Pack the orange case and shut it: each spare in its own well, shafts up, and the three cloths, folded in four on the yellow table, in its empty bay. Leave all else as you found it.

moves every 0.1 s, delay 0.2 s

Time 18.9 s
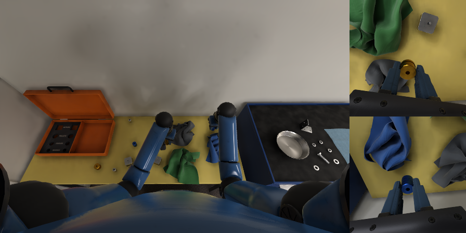C557 R558689355499599517400500491023e557652267 L489693334500600500403500525031e456652263 E500557

L485497499500496501500
L492498499500498501500
R500500500
hold
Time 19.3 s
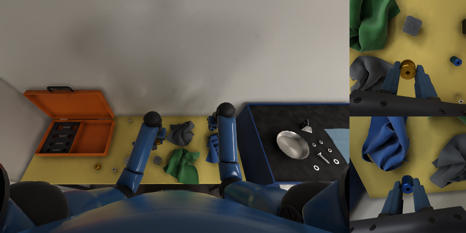C557 R557689355498598517400500490023e557652267 L479692334500600500401501516031e453653260 E500557

hold
hold
B501504499
B501510499
B500518500
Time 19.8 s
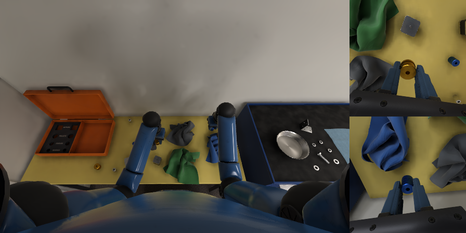C557 R557690355498599517400500490023e557652267 L478692333500600500401500515031e453653260 E500557

L497500500 B500525501
B501532500
B501538500
B500544500
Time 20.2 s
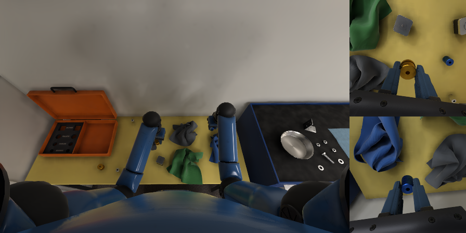C557 R557690355498599517400499490023e555652267 L477692333499600500401499515031e451653260 E500557

B501548500
B501552500
B501556500
B501559500
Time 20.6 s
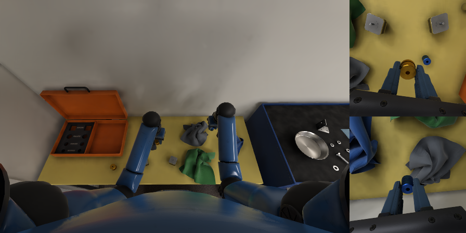C557 R557690355498599517400500490023e554652267 L477692333500600500401500515031e450653260 E500557

B501561500
B501562500
B501562500
B501561500
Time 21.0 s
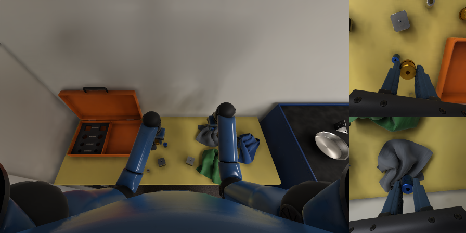C557 R557690355498599517400500490023e557652267 L477692333500600500401500515031e453653260 E500557

B501559500
B501557500
B501553500
B501549501
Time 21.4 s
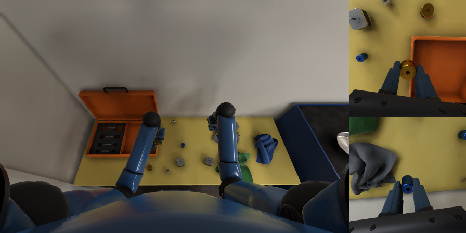C557 R557689355498599517400500490023e557652267 L478692333500600500401500515031e453653260 E500557

B501544501
B501538500
B501532500
L502499500 B500526500
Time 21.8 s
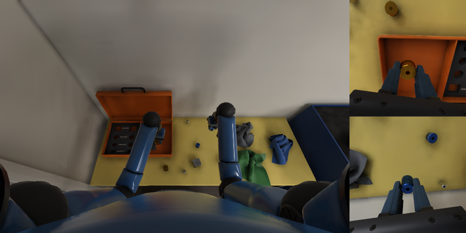C557 R558689355498599517400500490023e558652267 L478692333500600500401500515031e454653260 E500557

B500519500
B500512500
hold
hold
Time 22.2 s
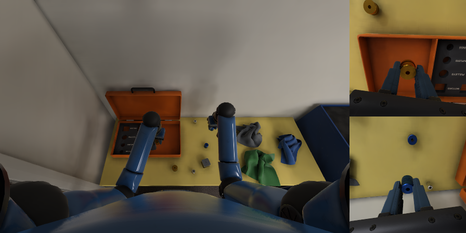C557 R558689355498599517400500490023e558652267 L478692333500600500401500515031e454653260 E500557

hold
L494499502
L485500505500499500500
L476501508500498500500
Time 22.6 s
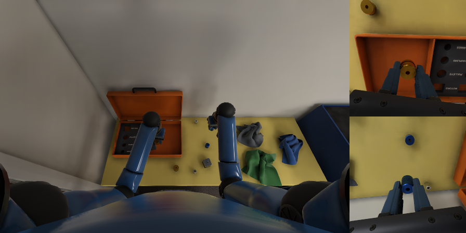C557 R557689355498599517400500490023e557652267 L478692333500600500401500515031e453653260 E500557

L471501511500497500500
L466500513500497500500
L463500514500497501500
L462501514501497501500
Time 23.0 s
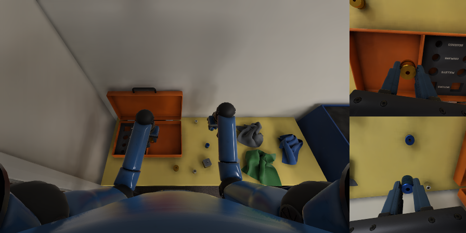C557 R558689355498598517400500490023e557652267 L468693337500600499401500512031e452653261 E500557

L461501514501497501500
L460501515500496500500
L460501515500496500500
L461501514500497501500
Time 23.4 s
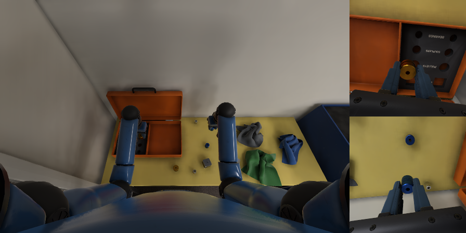C557 R557690355498599517400500490023e557652267 L453693342500600500400500508031e449652265 E500557

L463501514500497501500
L467500513501497501500
L472500510501498501500
L479500507500499500500
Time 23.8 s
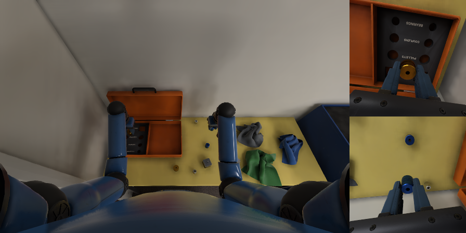C557 R557689355498599517400500490023e557652267 L436694349500600499400500503031e445650272 E500557

L486500505500499500500
L493499502
L498499500
hold
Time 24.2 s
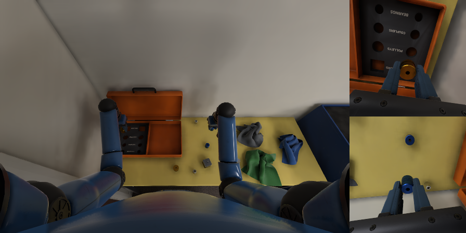C557 R557689355498599517400500490023e557652267 L424695353500600500400500500031e442649277 E500557

hold
hold
hold
hold
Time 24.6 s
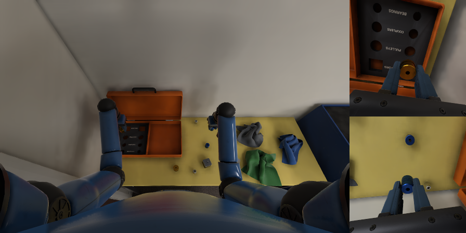C557 R557689355498599517400500490023e557652267 L423695353500600500400500500031e442649277 E500557

L500499499
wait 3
L500505499
L499511498
L499515497500499500500
L499518497
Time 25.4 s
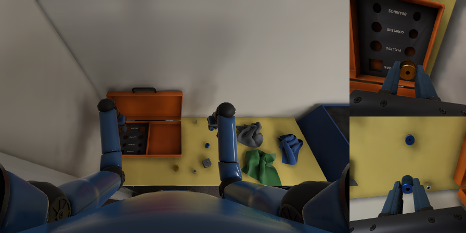C557 R557689355498599517400500490023e557652267 L423696353500600500400500500031e442649276 E500557

L499519497
L499517498
L500514498
L500510498
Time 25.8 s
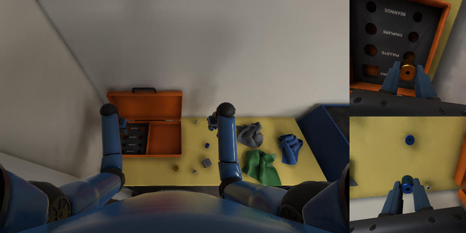C557 R557689355498599517400500490023e557652267 L423704352500600500400500499031e442649275 E500557

hold
hold
L500499500
hold
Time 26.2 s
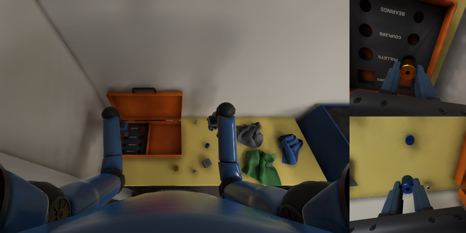C557 R557689355498599517400500490023e557652267 L423708351500600500400500499031e442650274 E500557

L500500500
L499504499
L499507498
L499509498500500499500
L499508499
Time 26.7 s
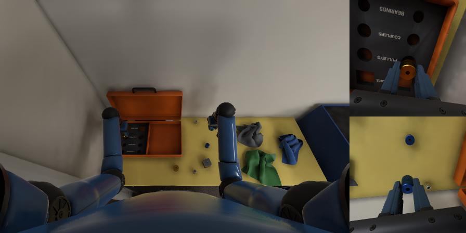C557 R557689355498599517400500490023e557652267 L422709351500600500400500499031e442650274 E500557

L500504499
L500501500
hold
hold
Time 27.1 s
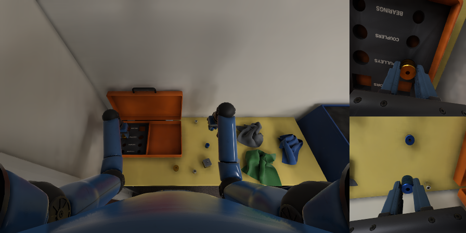C557 R557689355498599517400500490023e557652267 L422713351501600500400501499031e442650274 E500557

hold
L500500499
L500501499
L500502500
L500503500
hold
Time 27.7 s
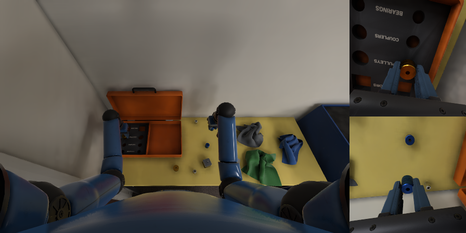C557 R557689355498599517400500490023e557652267 L422713351500600500400500499031e442650274 E500557

L500502499
hold
hold
hold
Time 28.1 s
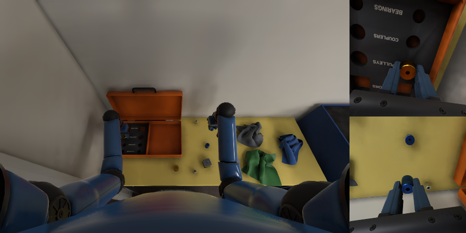C557 R557690355498599517400500490023e557652267 L422714351500600500400500499031e442650274 E500557

L501501499
L501502499
L500502499
L500503499
L500503499
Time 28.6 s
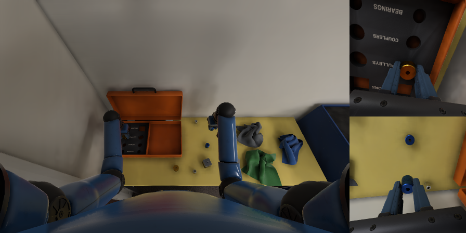C557 R557690355498599517400500490023e557652267 L422715351500600500400500499031e442650274 E500557

L500502499
hold
hold
L500501499
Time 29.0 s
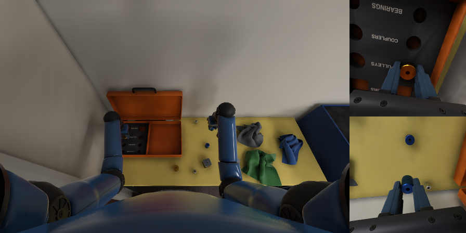C557 R557690355498599517400500490023e557652267 L422717351500600500400500499031e442650274 E500557

hold
hold
L500501499500500500510
L500500499500500500509
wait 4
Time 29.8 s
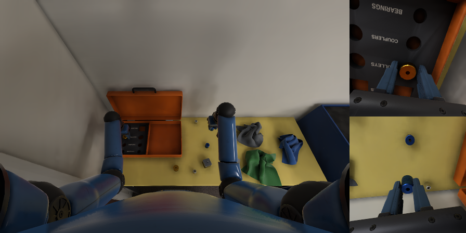C557 R557690355498599517400500490023e557652267 L422717351500600500400500499041e442650274 E500557

hold
hold
L500493500
L500485500
L500477500
